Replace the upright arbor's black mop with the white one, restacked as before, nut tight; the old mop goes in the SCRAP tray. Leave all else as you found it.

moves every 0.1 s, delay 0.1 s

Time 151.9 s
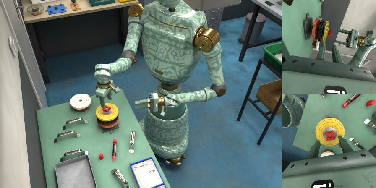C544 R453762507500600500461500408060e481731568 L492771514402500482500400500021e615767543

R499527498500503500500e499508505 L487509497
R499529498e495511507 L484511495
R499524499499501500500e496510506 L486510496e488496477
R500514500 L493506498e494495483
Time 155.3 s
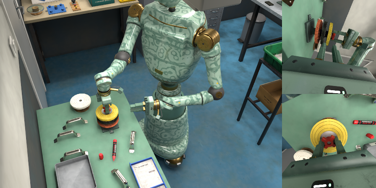C544 R453774506501600500544499410035e471735574 L485776512402501482499400500021e610766534

R501500501500490500500
hold
R499499501
R496499504
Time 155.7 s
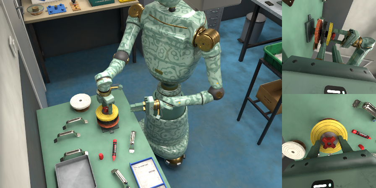C544 R453774506501600500558499419060e471735574 L485776512402501482499400500021e610766535

R496499509
R506499515500502500500
R514500520500503500500
R507500525500503500500
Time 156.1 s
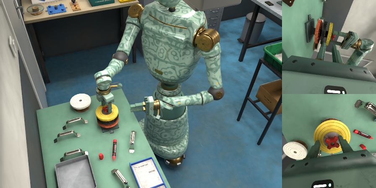C544 R454774511500600500556499417060e468741579 L485776512402501482499400500021e610766534

R495500527501503500500
R482500521501503500500
R474501513501503500500
R473500500501503500500
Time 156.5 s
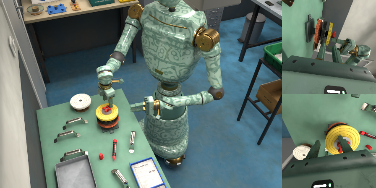C544 R450774520500600500553500415060e461745587 L485776512402501482500400500021e610766534

R476499489500503500500
R484499480500504500500e507481480
R494499474500504500500 Le500500498
R508498473500503501500 Le500500499
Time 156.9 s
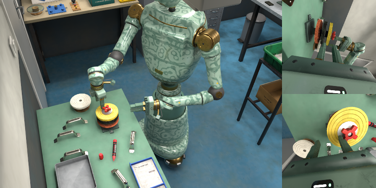C544 R441774514501600501548500412060e464737578 L485776512402501482499400500021e610766534

R519498477499503501500 Le500500500
R526499488499503500500 Le500500500
R529499501499503500500 Le500500500
R527499513499503500500 Le500500500
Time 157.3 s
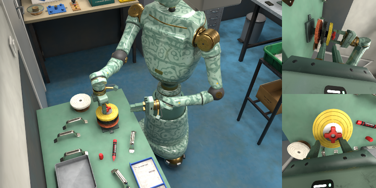C544 R448774507500600501545500410060e469734574 L485776512402501482500400500021e610766534

R522499520500503500500 Le500500500
R510500526500503500500 Le500500500
R497501528500503499500 Le500500500
R485501524501503499500 Le500500500
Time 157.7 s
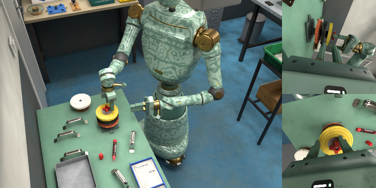C544 R456774516499600499540499408060e466745584 L485776512402501482500400500021e610766534

R476500516501503499500 Le499500500
R472500504501503500500 Le499500500
R473499492501503500500 Le500500500
R481499481500504500500 Le500500500
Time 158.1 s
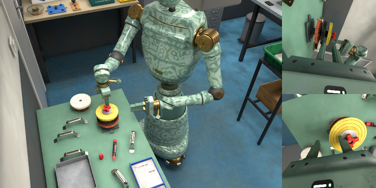C544 R446774520500600500536500407060e462743585 L485776512402501482500400500021e610766534

R492499475500503501500 Le500500500
R505499473500503501500 Le500500500
R515499475499503501500 Le500500500
R524499485499503500500 Le500500500
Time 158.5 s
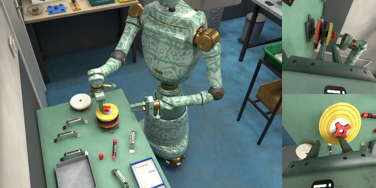C544 R444774510501600501531500405060e469735575 L485776512402501482499400500021e610766534

R529498497499503500500 Le500500500
R529499509499503500500 Le500500500
R525499518500503500500 Le500500500
R513500525500503500500 Le500500500
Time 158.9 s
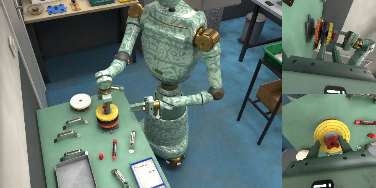C544 R455773509500600500527500404060e473739576 L485776512402501482499400500021e610766534

R500500528500503500500 Le500500500
R487501525501503499500 Le500500500
R478501518501503499500 Le500500500
R473500507501503499500e485495505 Le500500500
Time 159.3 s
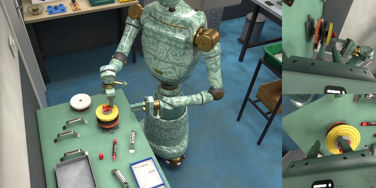C544 R455773520500600499522499402060e463746587 L485776512402501482500400500021e610766534

R473499496501504500500 Le500500500
R478499485500504501500 Le500500500
R488499476500503500500 Le500500500
R501499472500503500500 Le500500500
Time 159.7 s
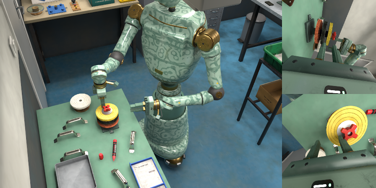C544 R445773518500600500517500401060e463743584 L485776512402501482499400500021e610766534

R512498473499503501500 Le500500500
R522498483499503501500 Le500500500
R529499494499503501500 Le500500500
R531499506499503500500 Le500500500
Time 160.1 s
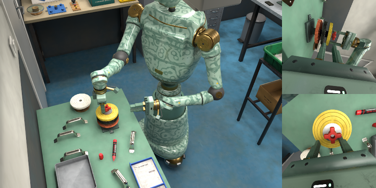C544 R449773508500600501513500401060e471736574 L485776512402501482499400500021e610766534

R527499515500503500500 Le500500500
R515500523500503500500 Le500500500
R503500528500503499500e472515526 Le500500500
R490500526500503499500e467507524 Le500500500
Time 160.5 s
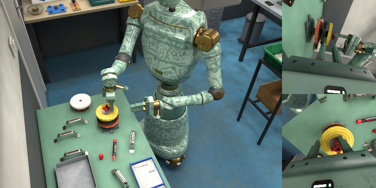C544 R460773515499600499507499400060e468745583 L485776512402501482500400500021e610766534

R480501520501503499500e473501518 Le500500500
R474500510501503499500e482496508 Le500500500
R472499499501503500500e492493498 L500500500e500500500
R477499487500504500500e504488486 Le500500500
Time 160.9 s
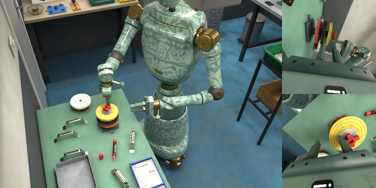C544 R451773522500600500503500400060e460744587 L485776512402501482500400500021e610766534

R486499477500504500500 Le500500500
R498499472500503501500 Le500500500
R508499473500503501500 Le500500500
R520499483499503501500 Le500500500
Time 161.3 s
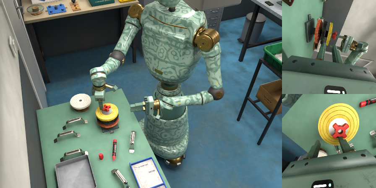C544 R447773512501600501498501400060e467736577 L485776512402501482499400500021e610766534

R525499493499503501500 L498500500e498501500
R515499494 L490500499e489503501
R502499492 L481500497e480505502
R497499494 L476500496e476505500
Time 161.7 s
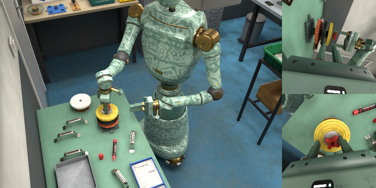C544 R454773508500600500494500400060e471737575 L483776512402501482500400500021e608767534

R498500498500500499460 L477501496500500500500e477504499
R500499500500500500460 L486501498e486502499
R500499501500500500460 Le495500500
R501500501500500500490
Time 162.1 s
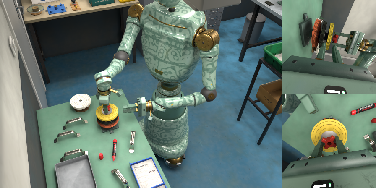C544 R453773506500600500494500400036e471735573 L474776510402500482500400500021e599768534

R501499501500500500490
R501494501500500500490
R501488501
R501485501
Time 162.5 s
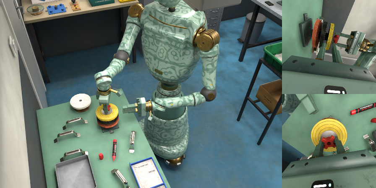C544 R453771506500600500494500400035e471734573 L474777510402500482500400500021e599768534

R501487501
R500492501 L500499500
hold
hold
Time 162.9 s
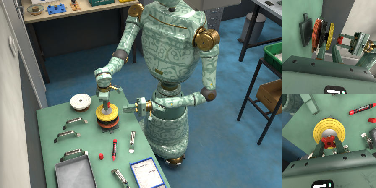C544 R453767506500600500494500400035e469732573 L474776510402500482500400500021e599768534

hold
R479503515500497500500
R459508530500494500500
R458515538500494499500
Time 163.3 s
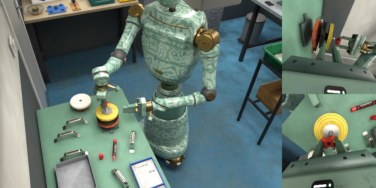C544 R444768512500600500499500400035e463736578 L474776510402500482500400500021e599768534

R468522539500495500500
R481531541
R490539543500498500500e496535541 L500500500
R494542543501498500500 L494499498
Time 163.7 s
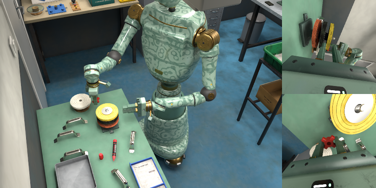C544 R434782531500600499504499400035e458750595 L474776510402500482500400500021e599768534

R495542542501498500500 L488499497499500501500e489498493
R497541531 L485499496e485498492
R498538519 L484499496500500500500e484498495
R500528508 L483499497e483498496
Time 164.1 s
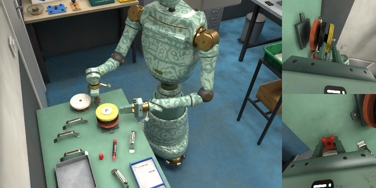C544 R433798544501600500506500400035e462759606 L468776508402499482501400501021e594768531

R500518503 L484499497
R500508500 L491500499
R500501500500500500520 L498500500500500500479
hold
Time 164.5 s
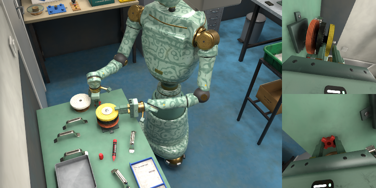C544 R432805545500600500506500400040e467762607 L463776508402500482500400500013e588766529

hold
R501500500
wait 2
L499495501
L499490501
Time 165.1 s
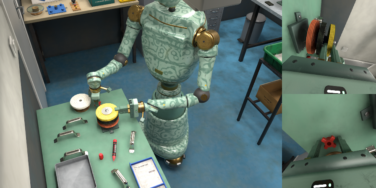C544 R432805545500600500506500400055e467762607 L463776508402500482500400500013e588766529

L499486501
L500487501
L500486501
L500485501
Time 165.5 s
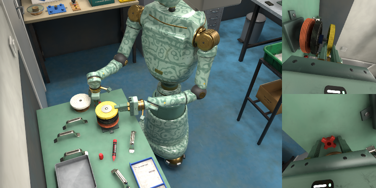C544 R432805545500600500506500400055e467762607 L463771508402500482500400500013e585771542

L501480501
R500496499 L502477499500499501500
R502477493499498500500 L506482494500498501500
R504457485499495500500 L511489489500496501500
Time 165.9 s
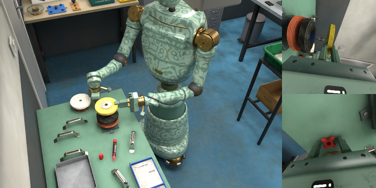C544 R433803545501600500507500400055e467762607 L464763507402500481500400500013e583772549

R507452473500491500500 L518492482500494501500
R510456462500488500500 L523493477500493501500
R511458457500487500500 L528493470500491500500
R512458456500486500500 L533493465500489500500e508502508
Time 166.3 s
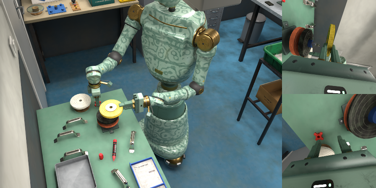C544 R436781529500600500524500403055e458748594 L474760496405500470500400500013e586773553

R514462458500485500500 L536493464499489501500e509501506
R519467460500483500500 L537494463499489501500e509501504
R532479464499479500500 L537493463500488501500e507500503
R540491469499477501500 L537494464500487500500
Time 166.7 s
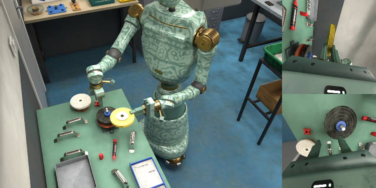C544 R446768511501600501549500413055e461733578 L490757480411500454500400500013e590774555

R528498482499485500500 L538493465499488500500
L539493466500488501500
R500500501 L539493467500487501500
R499500501500500500500 L540494468500486500500
